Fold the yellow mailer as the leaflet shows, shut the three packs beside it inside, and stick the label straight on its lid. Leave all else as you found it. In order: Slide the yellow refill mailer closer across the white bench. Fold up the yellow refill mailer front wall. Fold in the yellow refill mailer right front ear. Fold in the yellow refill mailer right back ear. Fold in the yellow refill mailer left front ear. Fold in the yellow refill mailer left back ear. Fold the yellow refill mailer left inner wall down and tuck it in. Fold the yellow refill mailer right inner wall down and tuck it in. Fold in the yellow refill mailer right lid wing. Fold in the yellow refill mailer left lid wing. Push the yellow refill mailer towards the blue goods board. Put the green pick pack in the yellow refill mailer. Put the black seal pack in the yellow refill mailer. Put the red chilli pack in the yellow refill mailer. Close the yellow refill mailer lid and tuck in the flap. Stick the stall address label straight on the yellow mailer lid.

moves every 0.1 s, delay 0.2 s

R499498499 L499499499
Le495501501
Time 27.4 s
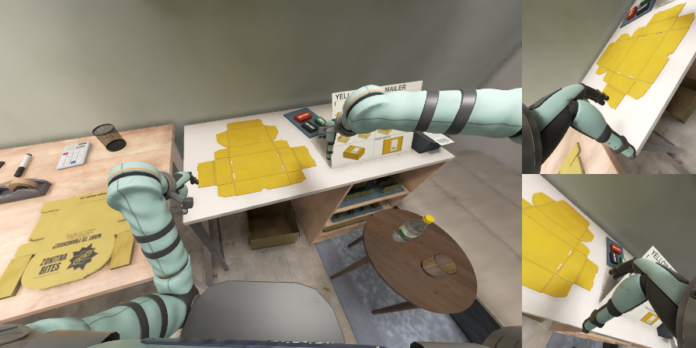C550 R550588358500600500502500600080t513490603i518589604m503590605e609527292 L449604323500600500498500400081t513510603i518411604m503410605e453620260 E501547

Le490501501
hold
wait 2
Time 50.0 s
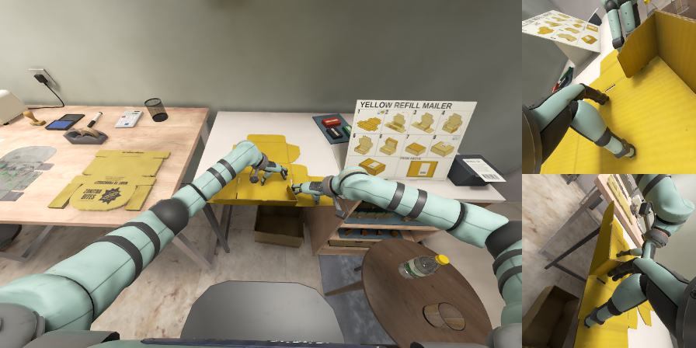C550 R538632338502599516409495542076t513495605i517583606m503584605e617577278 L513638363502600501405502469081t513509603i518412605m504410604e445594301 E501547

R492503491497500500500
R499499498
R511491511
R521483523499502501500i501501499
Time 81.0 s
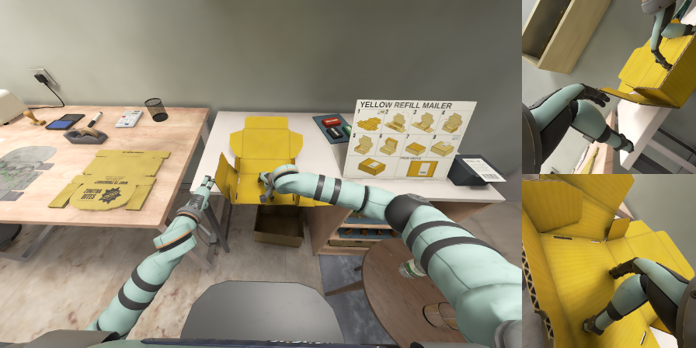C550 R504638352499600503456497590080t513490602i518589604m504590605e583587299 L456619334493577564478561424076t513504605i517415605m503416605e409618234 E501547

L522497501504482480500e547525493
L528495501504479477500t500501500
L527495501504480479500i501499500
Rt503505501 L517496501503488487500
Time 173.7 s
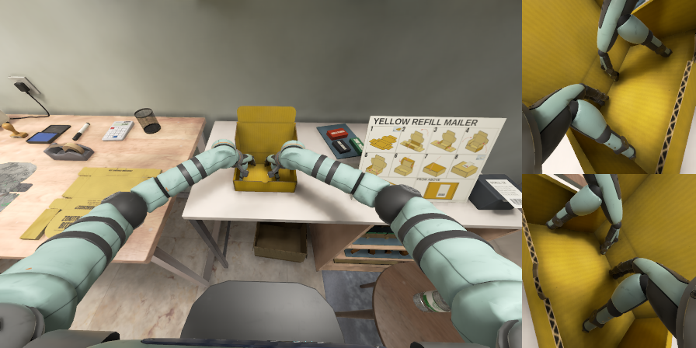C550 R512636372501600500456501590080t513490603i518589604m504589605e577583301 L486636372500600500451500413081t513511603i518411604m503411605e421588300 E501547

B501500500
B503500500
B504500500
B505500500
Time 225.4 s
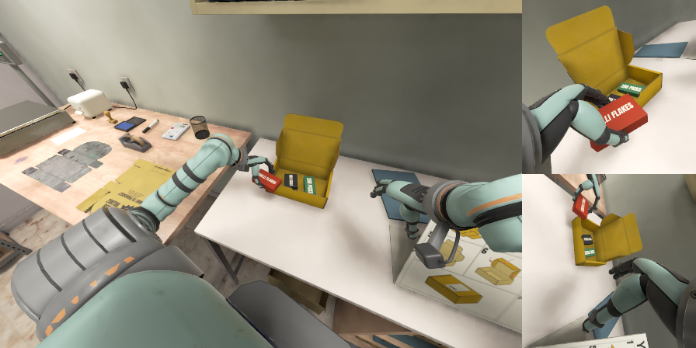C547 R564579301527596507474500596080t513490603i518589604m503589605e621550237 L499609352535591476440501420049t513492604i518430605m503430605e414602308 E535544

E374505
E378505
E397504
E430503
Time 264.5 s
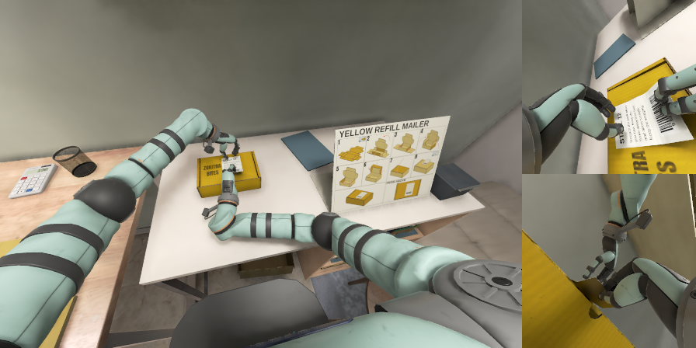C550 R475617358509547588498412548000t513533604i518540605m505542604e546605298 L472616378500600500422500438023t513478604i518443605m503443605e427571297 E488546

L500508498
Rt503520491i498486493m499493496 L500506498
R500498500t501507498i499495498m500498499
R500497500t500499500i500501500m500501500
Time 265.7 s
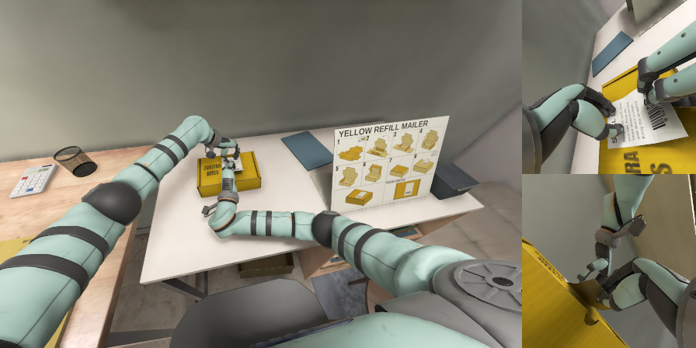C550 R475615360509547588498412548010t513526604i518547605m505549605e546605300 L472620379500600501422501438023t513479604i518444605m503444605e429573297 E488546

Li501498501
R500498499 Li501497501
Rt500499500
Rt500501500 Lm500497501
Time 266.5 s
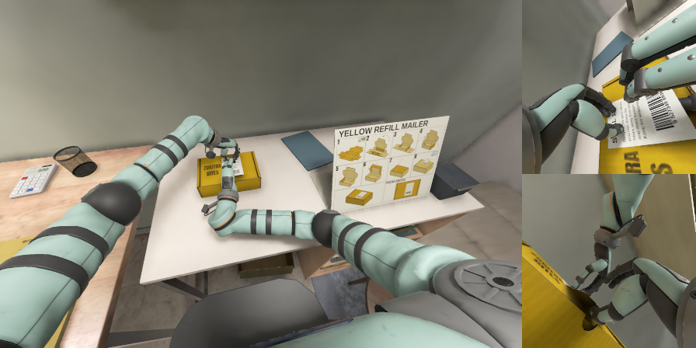C550 R475614360509547588498412548044t513507603i518563606m504563605e546604300 L472620379500600501422501438022t513478605i518444605m504443605e429573297 E488546

R501499496
R502499492
R503499489
R505498487
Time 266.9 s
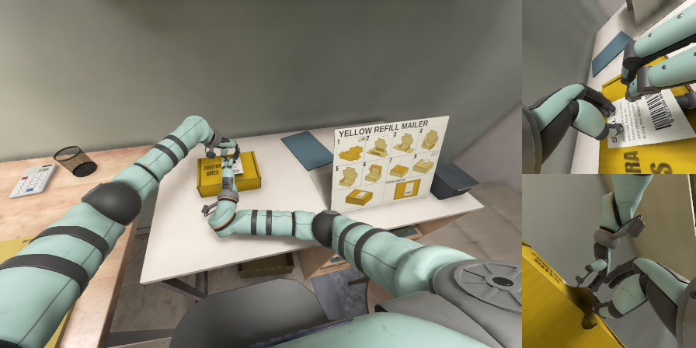C550 R475614359509547588498412548037t513514604i518563606m504563605e546605300 L472620379500600501422500438023t513478604i518443605m503443605e429573297 E488546

R515495484 Li500498501m500497502
R526491483t500499500i500501499m499501500e527505498 L500503499t500501500
R535489490 L500498499
R541488499t500498500i500503500m500503500 L500494497i499498501
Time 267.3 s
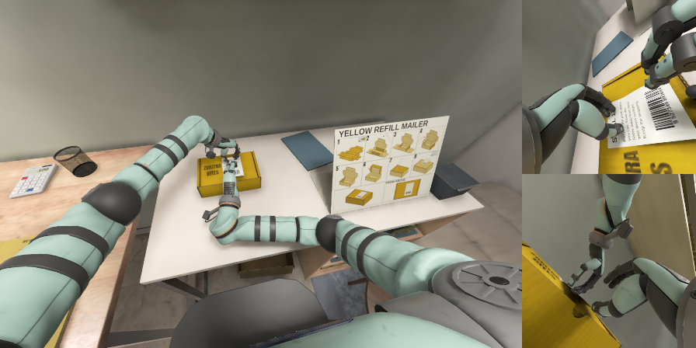C550 R479613354509548588498412548036t513514604i518563606m504563605e550608297 L472620379500600501422500438023t513478604i518443605m503443605e429573297 E488546

R544487505 L503493489i499500500m500498501
R544489508t500498500i500503500m500503500e543489504 L504494481i500502499m500501499
R543490508t500497500i500503500m500503500e542485504 L504497479m500502499
R542491508e540485501 L503501483m500502499
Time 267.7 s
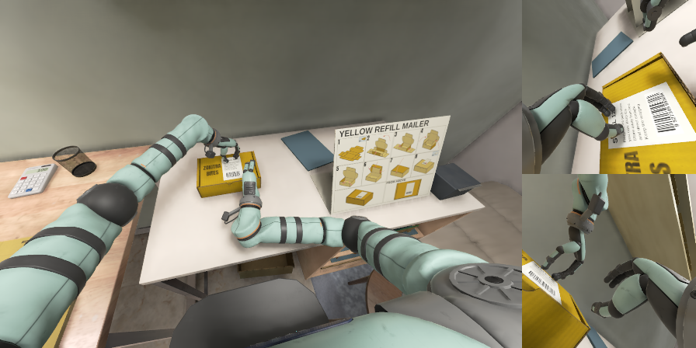C550 R496609351508548587498412548040t513513604i518566606m504566605e567607296 L472619376499600500422500438026t512479604i517441606m503440607e426574296 E488546

R540492508t500496500i500503500m500503500e537485499 L501506490
R535492508e532485498 L501508496
R521495504i500502500 L500505499
hold
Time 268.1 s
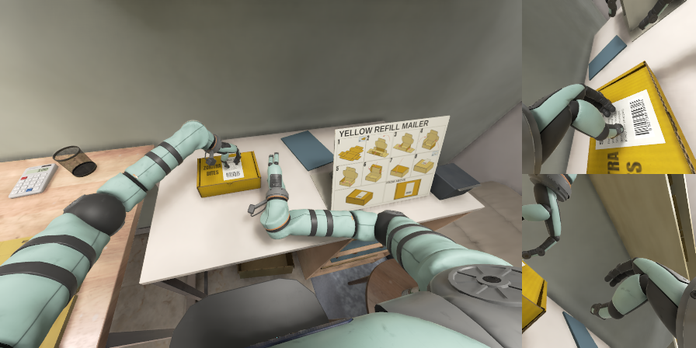C550 R514605356508548588498412548046t513510604i518569605m503569605e586600297 L473620370499600501422500438024t512479604i518443605m504442606e420577293 E488546

L499497498
L500492496t500499500
R499498500 L503492486
L505495474
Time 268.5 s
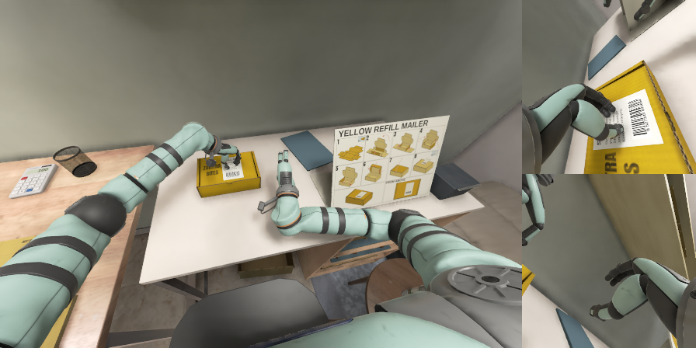C550 R519604357508548588498412548049t513508604i518570605m503570605e590598297 L473620370499600500422500438023t512479604i518443605m503443605e420578293 E488546

L505499475
L502503484
L501506493
L500508498
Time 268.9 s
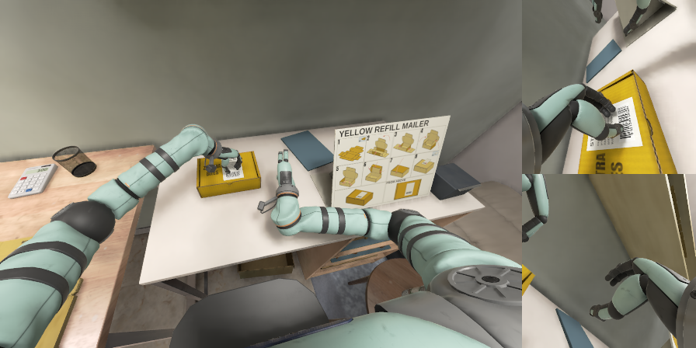C550 R519604357509547588498412548049t513508604i518570605m503570605e590598296 L475619362499600501422500438023t513478604i518443605m503443605e414580290 E488546

L500505499
L499502499
L499497499
L499491499t500501500i500499501m500498501
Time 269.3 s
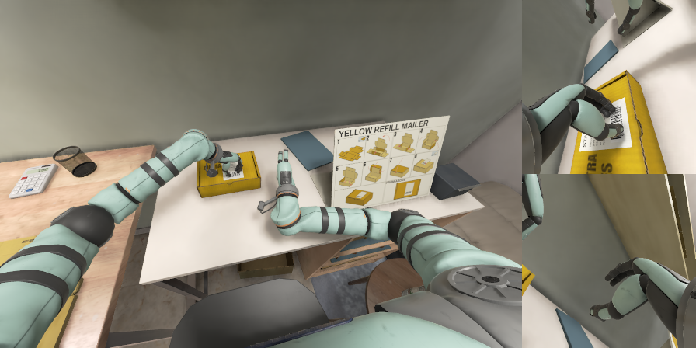C550 R519604357509547588498412548049t513508604i518570605m503570605e590598297 L476621361500600501422500438023t512478604i518443605m503443605e414581289 E488546

L499484499m500499500
L498481498t500503500i500497500m500497500
L491483497t500503500
L482485496
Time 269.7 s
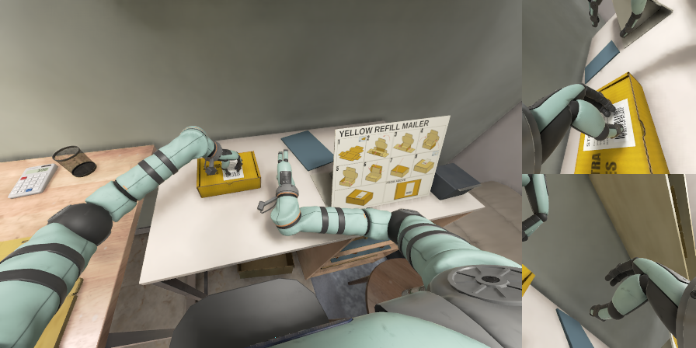C550 R519604357509548588498412548049t513508604i518570605m503570605e590598296 L475618361499600500422500438024t512479604i518442606m503442606e413579289 E488546

L472486494t500504500i500497500m500497500
L464487493t500503500m500498500
L458488492t500505500i500495500m500495500
L454488491t501502500i500498500m500498500
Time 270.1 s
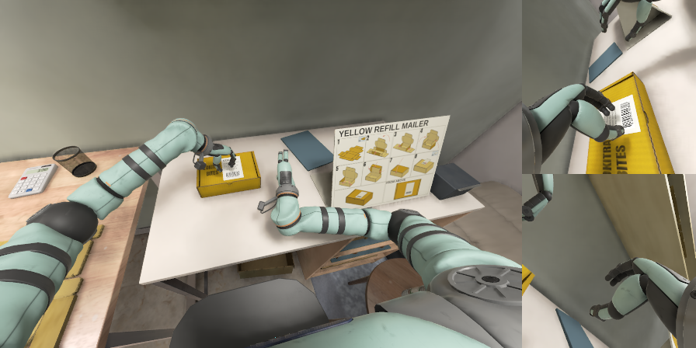C550 R519604357509548588498412548049t513508604i518570605m503570605e590598297 L468611359499600501422500438030t512482604i518439605m503439605e407577287 E488546

L454488492t501505500i500495500m500495500
L456489492t500502500i500498500m500498500
L460490492t500506500i500494500m500494500
L466490493t500505500
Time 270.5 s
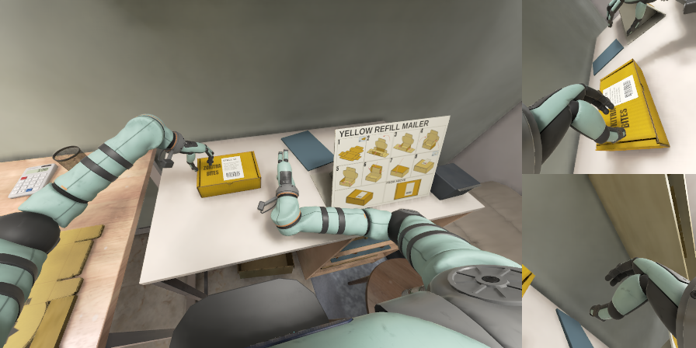C550 R519604357509547588498412548049t513508604i518570605m503570605e591598297 L449607356500600501422500438038t513486604i518435605m503435606e395574280 E488546

L480494496
hold
L500498499
L501498499
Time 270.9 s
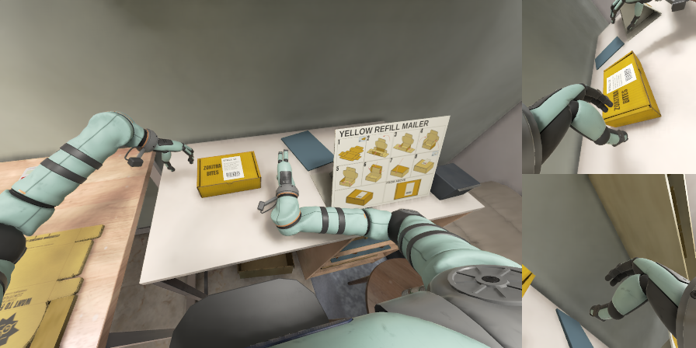C550 R520604357509547588498412548049t513508604i518570605m503570605e591598297 L435603354500600501422500438049t513491604i518430605m503430606e388571275 E488546

hold
hold
hold
hold
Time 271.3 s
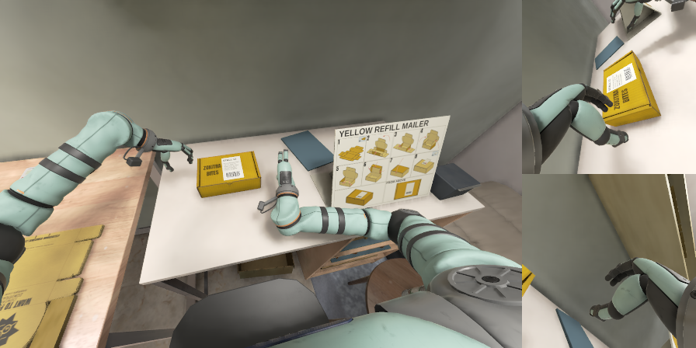C550 R519604357509548588498412548049t513508604i518570605m503570605e590598297 L434603354500600500422500438050t513492604i518430605m503429605e388571275 E488546

hold
hold
hold
hold
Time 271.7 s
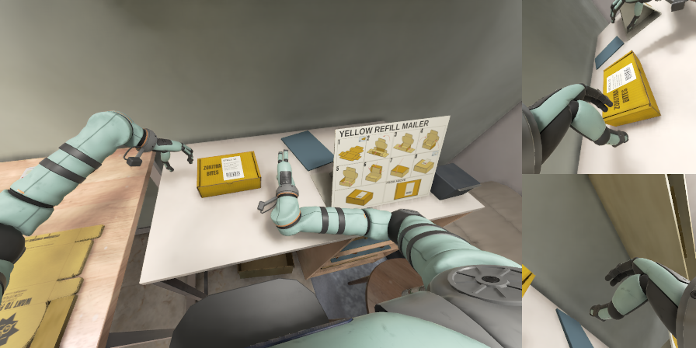C550 R519604357509547588498412548049t513508604i518570605m503570605e590598297 L435603354500600500422500438050t513492604i518430605m503429605e388571275 E488546

hold
hold
hold
hold
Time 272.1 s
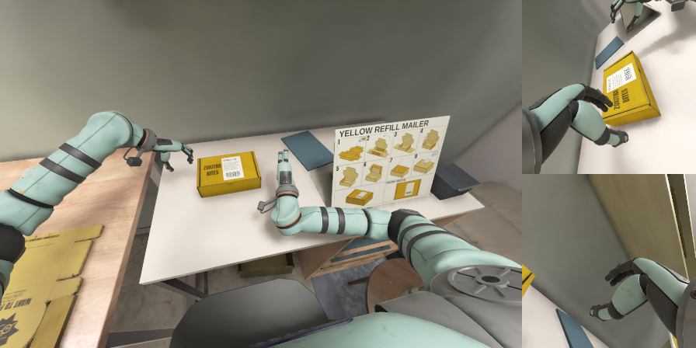C550 R519604357509548588498412548049t513508604i518570605m503570605e590598297 L435603354500600500422500438050t513492604i518430605m503429605e388571275 E488546

done
